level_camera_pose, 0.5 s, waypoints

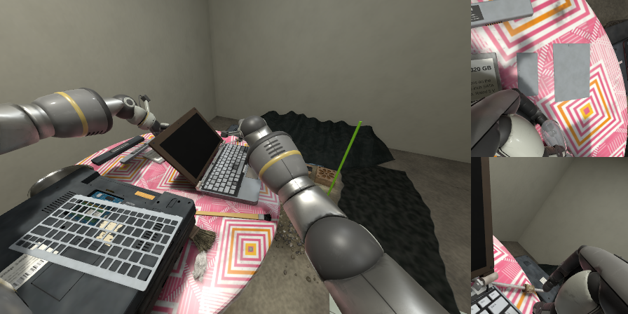R 19 321 542, -12 90 41, 4 -41 91, 7, tips 13 25 105, 13 53 106, 6 37 62, -8 34 55, -18 33 50. L -215 314 549, 93 28 23, 32 -93 -16, 7, tips 12 -25 104, 13 -51 105, 5 -38 52, -9 -36 47, -18 -35 43. Camera 386, 0 62 79, 100 0 0
R505580385488590541504459591007t500500500i500500500m500500500r500500500l500500500 L446579387593528523532407484007t500500500i500500500m500500500r500500500l500500500

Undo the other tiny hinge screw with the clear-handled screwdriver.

Rt500501500 L447579387593528523532407484000t504476490i505524489r500501500l501501501
